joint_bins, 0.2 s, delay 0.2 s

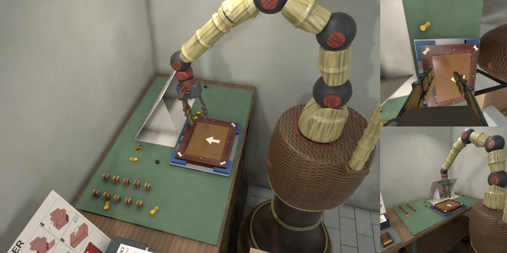R joints 22 12 43 83 4 57 86, 494 -165 111, -22 16 -96, -90 34 26, 56. Torso joints 297. Base. Camera 576 845 1035, -3 -72 -69, -100 7 -3

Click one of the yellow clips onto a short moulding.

134 105 136 152 123 108 152 53 128 128 128 128
